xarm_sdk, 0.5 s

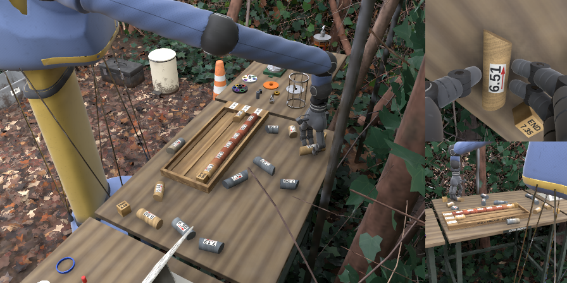R 966 -254 31, 0 0 -100, -26 97 0, 38, tips 0 -31 176, 15 29 178, -15 30 178. Base. Camera 605 -1410 953, -3 79 -61, 100 1 -4
arm.set_servo_cartesian([966.2, -254.5, 31.2, -179.8, 0.1, -165.0])
arm.set_gripper_position(213)
arm.move_thumb(0.0, -31.2, 176.5)
arm.move_index(15.2, 29.5, 177.9)
arm.move_middle(-15.2, 29.5, 178.3)
base.move(0.0, 0.0, 0.0)

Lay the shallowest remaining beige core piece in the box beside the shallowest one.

arm.set_servo_cartesian([966.6, -254.6, 30.2, -179.8, 0.1, -165.0])
arm.set_gripper_position(99)
arm.move_thumb(0.0, -17.3, 172.7)
arm.move_index(15.2, 18.5, 175.6)
arm.move_middle(-15.2, 17.0, 175.0)
